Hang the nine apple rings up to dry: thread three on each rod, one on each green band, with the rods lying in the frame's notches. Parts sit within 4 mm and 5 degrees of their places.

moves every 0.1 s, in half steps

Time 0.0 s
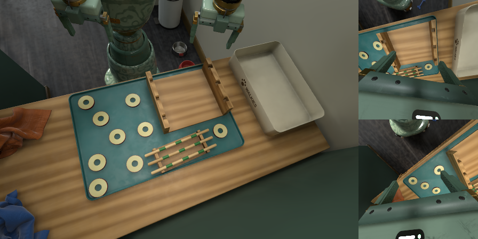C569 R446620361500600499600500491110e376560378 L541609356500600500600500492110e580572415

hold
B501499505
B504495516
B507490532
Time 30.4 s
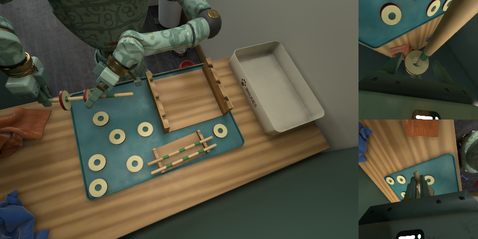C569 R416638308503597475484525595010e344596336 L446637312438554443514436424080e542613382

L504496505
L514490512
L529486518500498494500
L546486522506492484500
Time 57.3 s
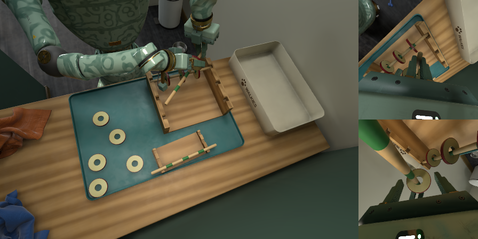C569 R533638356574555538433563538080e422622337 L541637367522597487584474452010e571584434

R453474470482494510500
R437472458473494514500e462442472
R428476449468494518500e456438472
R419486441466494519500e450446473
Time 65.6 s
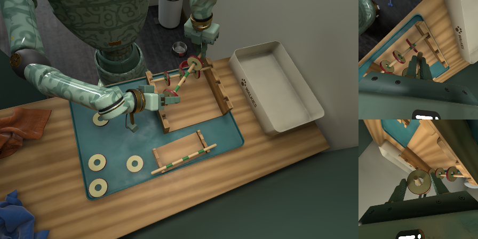C569 R514638320574556538433563538061e409620330 L541637367522597487584474452010e571584434

R543500579
R542500577
R538500570
R530500558
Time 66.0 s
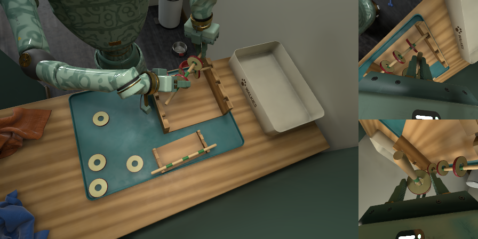C569 R522638335574556538433563538061e413621332 L541637367522597487584474452010e571584434

R522500546e514496506
R516502533e509496503
R510502520e507498502
R505504509
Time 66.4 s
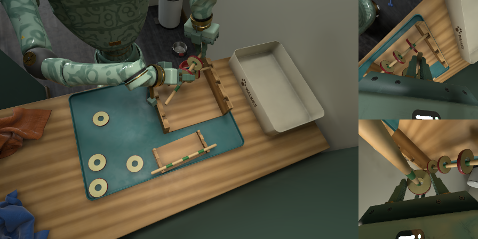C569 R526639341574556538433563538061e415621333 L541637367522597487584474452010e571584434

hold
hold
R498498501
R498498501500500500519
hold
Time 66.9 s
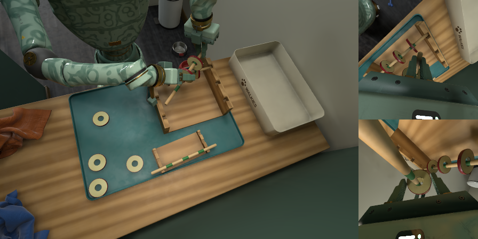C569 R526639341574556538433563538064e415621333 L541637367522597487584474452010e571584434

hold
hold
R498498501
R490492495498500501500
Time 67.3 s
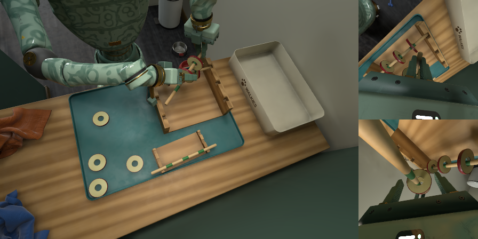C569 R526639341574556538433563538080e415621333 L541637367522597487584474452010e571584434

R479486487494500502500
R471480473485498505500
R465480460474498510500
R458482444467500514500
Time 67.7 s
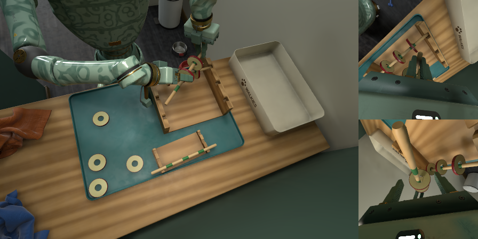C569 R520635336571562532430564531080e411616331 L541637367522597487584474452010e571584434

R454486430463500515500
R450492417463500515500
R447498409465500517500
R446508406465502517500e477468492
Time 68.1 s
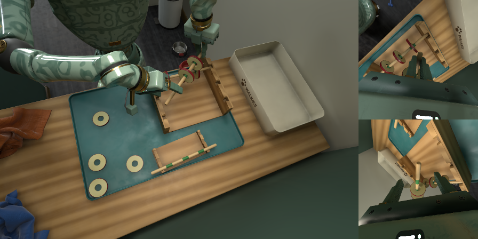C569 R510634319563576514423562514080e407608328 L541637367522597487584474452010e571584434

R446516404465502517500
R448524403468502518500
R448532403468504518500
R453540406466504519500
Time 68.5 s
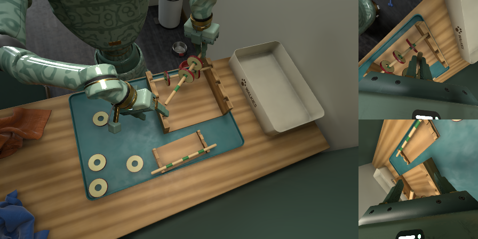C569 R498639299553585494415553502080e403605327 L541637367522597487584474452010e571584434

R454546411467504521500
R458552417467504521500
R462556422467504521500
R465560431467506521500
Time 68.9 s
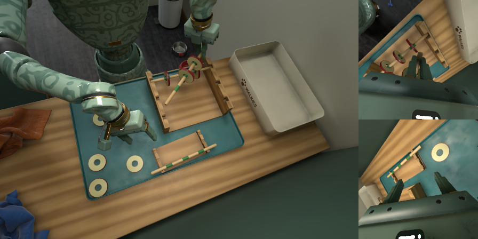C569 R489649281539588473408539493080e402607327 L541637367522597487584474452010e571584434

R469560440467506521500
R477558451467506523500e514514506
R481558460465506523500e521514506
R487552471465506523500
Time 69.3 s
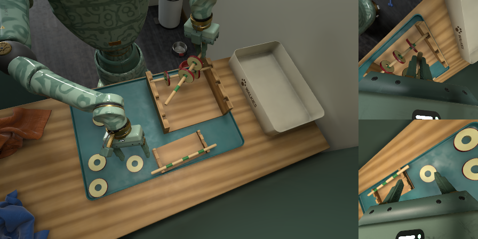C569 R483661269523584451403521490080e405611328 L541637367522597487584474452010e571584434

R489548478467506523500
R492542486469506522500
R495540491472506519500
R496534495481504512500
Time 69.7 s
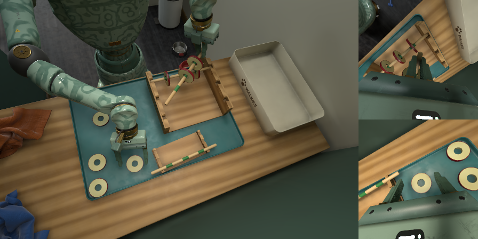C569 R481671265508574433400503491080e411616331 L541637367522597487584474452010e571584434

R499526498488502508500
R501514502
R499504502
hold
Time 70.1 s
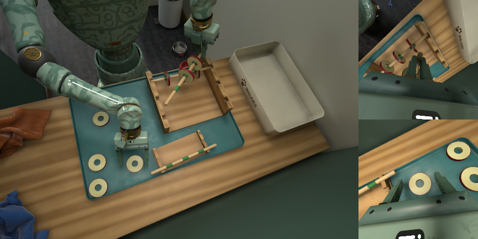C569 R481674265505570429400499492080e413618332 L541637367522597487584474452010e571584434

hold
R500510500
R500522500501500498500
R500524500
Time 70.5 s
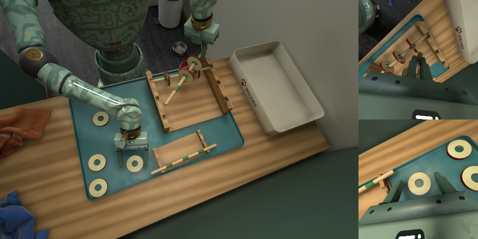C569 R481676265505570429400499492080e414619332 L541637367522597487584474452010e571584434

R500518500
hold
R501502502
hold
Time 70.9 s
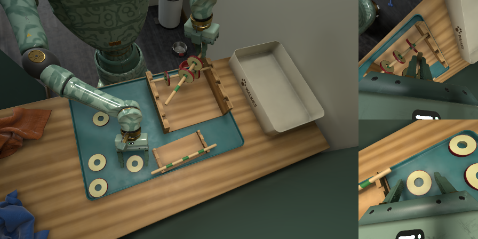C569 R481679265506571429400500492080e414621333 L541637367522597487584474452010e571584434

R498500501500500500494
hold
hold
R501498502
R501498502500500500486
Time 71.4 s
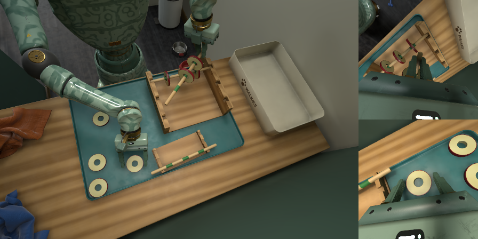C569 R481680265506571429400500492074e414621333 L541637367522597487584474452010e571584434

hold
hold
hold
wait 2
R501490502502500499500
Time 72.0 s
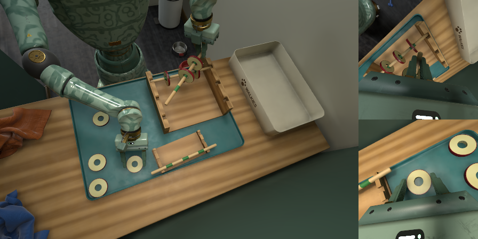C569 R481680265505571429400500492061e414621333 L541637367522597487584474452010e571584434

R501482502505500496500
R502474506512500492500
R503472510521500485500
R504468513528498481500
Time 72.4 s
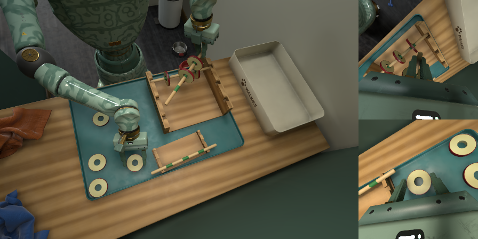C569 R482675266510576436400506492062e412618331 L541637367522597487584474452010e571584434

R508468519532498480500
R511464524533498479500
R516460531533498479500
R517456537533498477500
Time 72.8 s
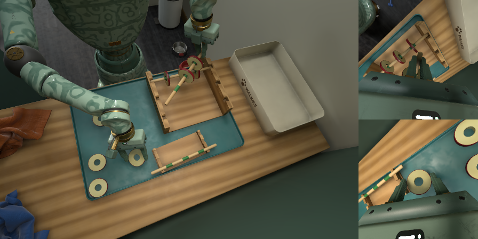C569 R484668271523586455403523494062e407615329 L541637367522597487584474452010e571584434

R520454540533498477500e488480493
R522452544533498479500
R525448547533498479500
R526448551533498479500
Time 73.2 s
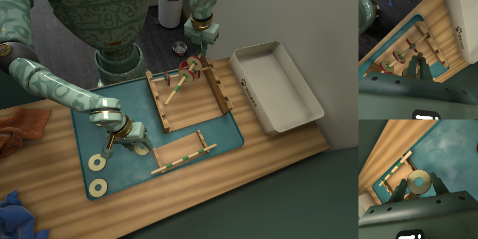C569 R488660278536590474407537500062e405611328 L541637367522597487584474452010e571584434

R528450550533498479500
R528452552535498479500
R528454552533498479500
R527456548533496479500
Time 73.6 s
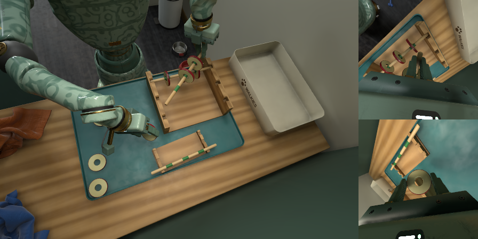C569 R495648290551586498415551511062e405610328 L541637367522597487584474452010e571584434

R527460546533496479500
R523466543534498481500
R522470537534498481500
R519474534533498479500
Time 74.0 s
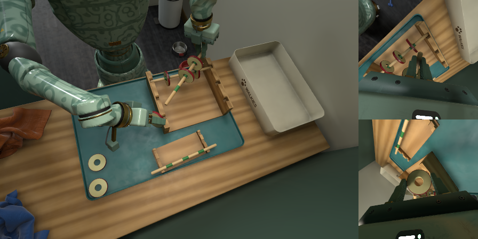C569 R501641299563575519423559523062e407612329 L541637367522597487584474452010e571584434

R518480530533498479500
R514486525532498480500
R513490521526498484500
R509494516519498488500
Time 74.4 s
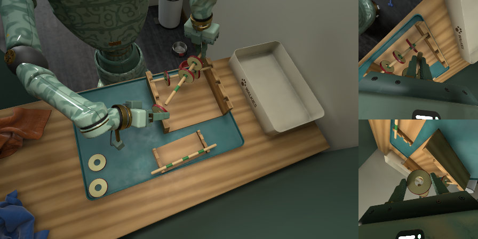C569 R504638304572559535431563536062e409617330 L541637367522597487584474452010e571584434

R507496515510498493500
hold
hold
hold
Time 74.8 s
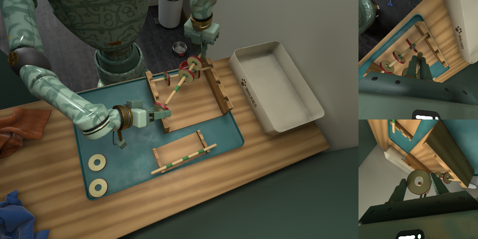C569 R505638306574555538433563538062e409618330 L541637367522597487584474452010e571584434

R505498509
R510496520
R516498533e493500498
R522498544
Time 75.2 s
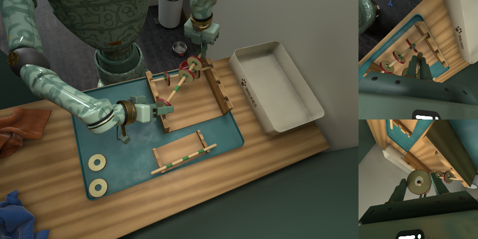C569 R507638309574556538433563538062e408618330 L541637367522597487584474452010e571584434

R529498556
R534500565
R533502559
R525502549
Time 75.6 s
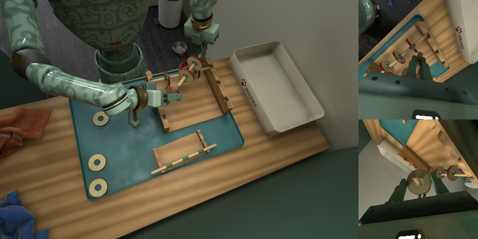C569 R514638321574556538433563538062e409620330 L541637367522597487584474452010e571584434

R516502533
R511504522
hold
hold
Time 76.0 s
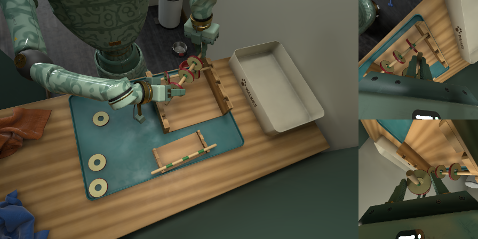C569 R517639326574555538433564538062e410621331 L541637367522597487584474452010e571584434

hold
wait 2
R499500502500500500518
hold
hold
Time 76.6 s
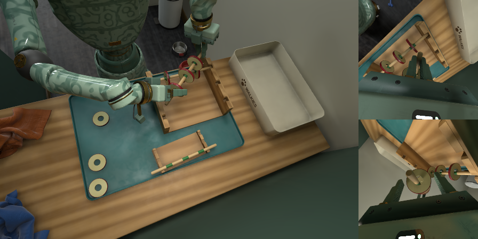C569 R517639326574555538433564538080e410621331 L541637367522597487584474452010e571584434

R500498500
R495494497
R486488494 L500500500
R469484486495502504500 L503502497
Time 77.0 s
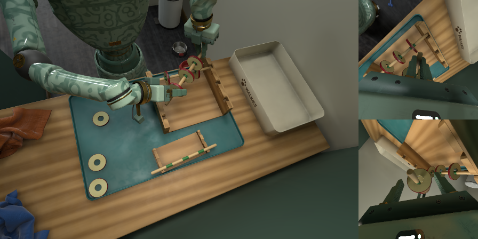C569 R516638325574555538433564538080e409621331 L542637367522597487584474452010e571584434

R452482481484504509500 L510506493501502502500
R441486478476506516500 L515510489501508502500
R437496479470506519500e444454481 L521514485501512504500
R432506481467506521500 L525518480504516505500
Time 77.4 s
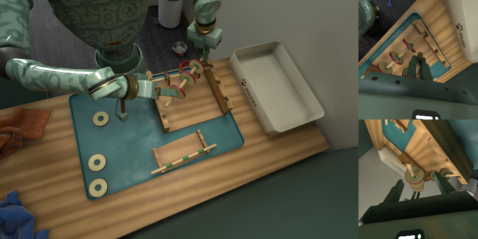C569 R504635321569568526428562531080e399614327 L545639365520597487582476448010e571586434

R428516482467506521500 L532520476506520505500
R421526482467506523500 L536522473506524505500
R418532483467506523500 L537524472506526505500
R415538482467506523500 L536522473506526506500
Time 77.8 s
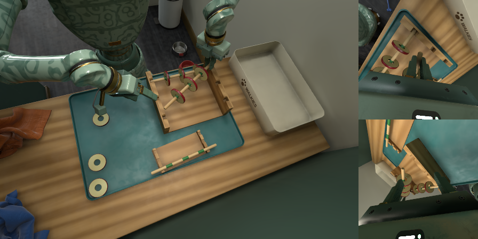C569 R488640317558581504420557520080e386608325 L552644359514598489573482434010e572591432

R413544482468504524500 L534516473506526506500
R414548484470504524500 L530512474506528506500
R416550486470504524500 L525510480506528506500
R419552487468506524500 L519508486506526506500
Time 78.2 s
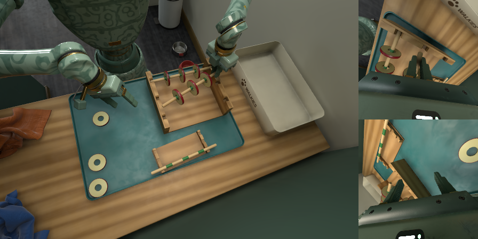C569 R470650314544588483412546511080e374607326 L558648353507599493559490420010e572593428

R423552488468506526500 L514506490506526506500
R428550489468504526500 L510506491506526506500
R434548491468504526500 L506510494506526506500
R441546493468504526500 L501516498506522505500
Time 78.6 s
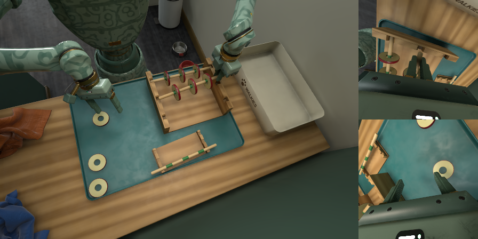C569 R455660311527588461405531505080e368607326 L561650351501600497542497409010e572595425

R450542492470506526500 L500524500505516503500
R458536494470506526500 L500528500503508503500
R465532496468504526500 L498526501501504502500
R472528498470504526500 L499518502
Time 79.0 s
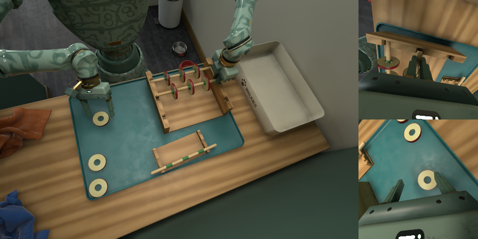C569 R446668310509580441401514503080e372608326 L561656351499600500535500406010e571598423

R479524500472504525500 L499508502
R485522500479504519500
R492520500487502512500 L500500500
R496514501494502506500
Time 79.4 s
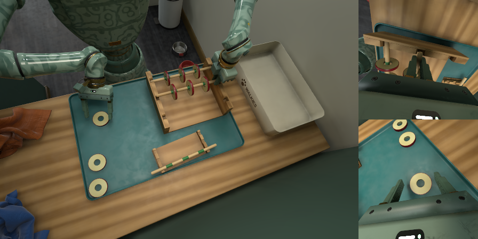C569 R443673310497571429400501504080e380610325 L561657351499600499535499406010e572598423

R498506501
hold
hold
hold
L498504501
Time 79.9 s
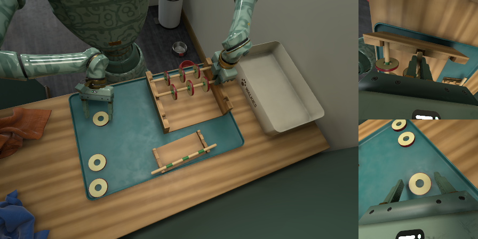C569 R443674310496570429400500505080e381610325 L561657351500600499535499406010e572598423

L498512501
L498520501
L498522501
L498520501
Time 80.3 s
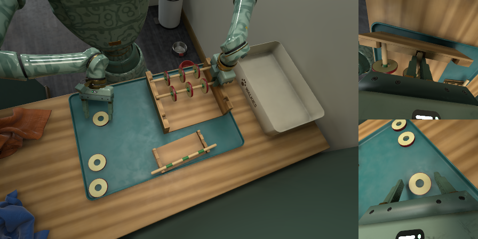C569 R443674310496570429400500505080e381610325 L561660351500600499535500406010e572600423

L499516502
L501510502
L501506502
hold
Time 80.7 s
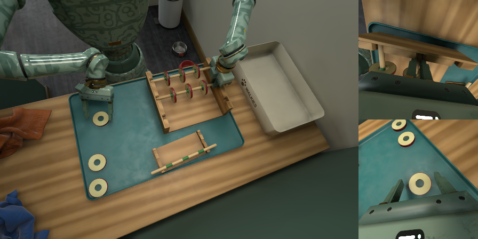C569 R443674310496570429400500505080e381610325 L561664351500600499535499406010e572601423

hold
hold
L498498501501500502515
hold
L498498501500500500500
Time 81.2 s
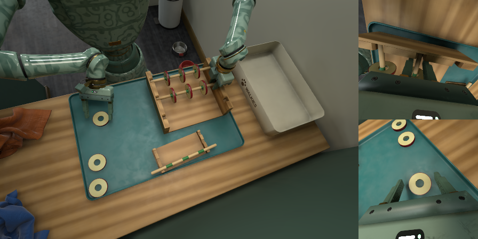C569 R443674310496570429400500505080e381610325 L560664351499600500535500406025e572601423

hold
L500494500
L498482499
L499470484496500499500
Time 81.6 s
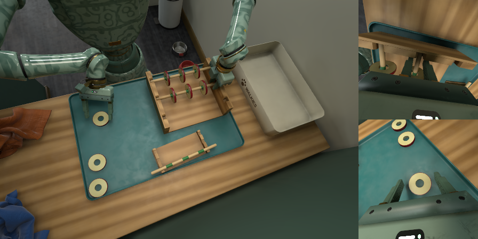C569 R443674310496570429400500505080e381610325 L560663351499600500535500406025e572601423

L503464455488498495500
L511474426483496493500e486488460
L516496401478496490500e480496448
L514512389476496489500
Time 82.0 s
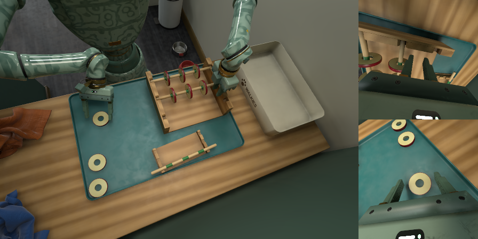C569 R443674310496570429400500505080e381610325 L562658337504599489537488408025e569599415

L507520385476496489500
L499522385476498490500
L492522385476498490500
L487520387476496489500
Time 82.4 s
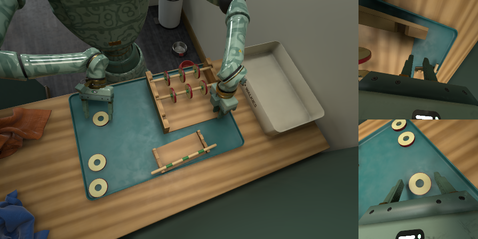C569 R443674310496570429400500505080e381610325 L562662316509597475538474411025e561604400

L480520387474496489500
L479522396474498489500
L480522414476498489500
L486518440481498491500e465514467
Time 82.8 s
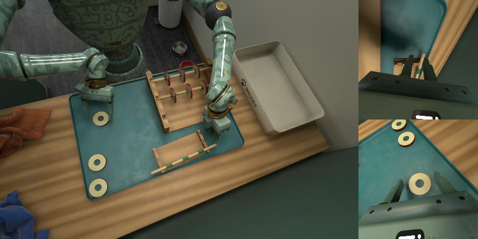C569 R443674310496570429400500505080e381610325 L558668292517589459538455419025e549610387

L494514466488498495500
L500510485
hold
hold
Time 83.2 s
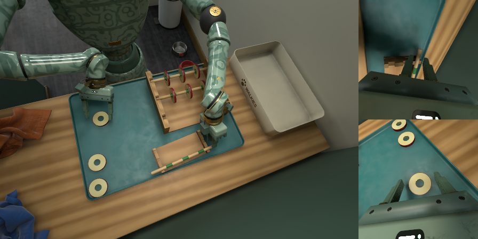C569 R443674310496570429400500505080e381610325 L557670287519587455537451421025e546611384

hold
R499510502 L504512493499500498500
R500520500 L506524486
R500524500 L505528482
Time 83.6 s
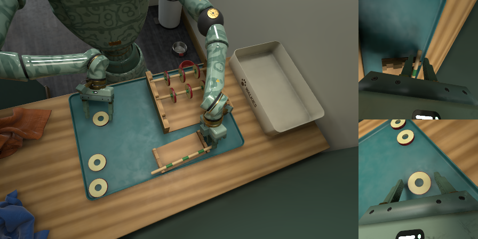C569 R443676310496570429400500505080e381612325 L557673285520587454537450422025e543613382

R500518500499500498494 L504520486500498500495
L502512491
R498502501 L499504496499500498500
hold
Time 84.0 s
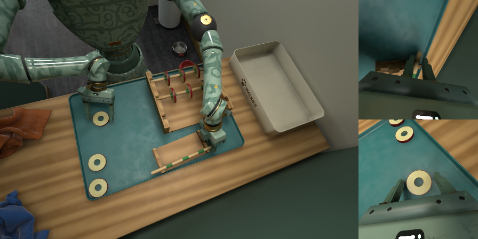C569 R443679310497570429400501505080e381614325 L558676283520587455537450422020e539616379

hold
hold
R501498502500500500487 L498498501500500500480
hold
